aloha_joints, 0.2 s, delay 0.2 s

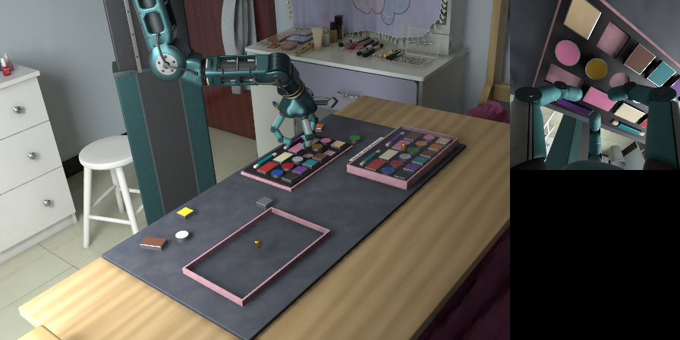R joints -73 0 88 32 -65 119, 129 334 32, 3 -2 -100, 59 -81 3, 42, tips 0 -29 136, 25 15 136, -25 15 137. Torso joints 820. Base. Camera 1492 -46 730, -87 16 -47, 23 97 -10
[-1.279, -0.006, 1.528, 0.567, -1.136, 2.073, 0.29, 0.000, -0.029, 0.136, 0.025, 0.015, 0.136, -0.025, 0.015, 0.137, 0.820, 0.000, 0.000, 0.000]

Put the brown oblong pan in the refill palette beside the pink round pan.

[-1.120, -0.123, 1.712, 0.567, -1.214, 2.073, 0.32, 0.000, -0.032, 0.136, 0.028, 0.016, 0.136, -0.027, 0.015, 0.137, 0.820, 0.000, 0.000, 0.000]
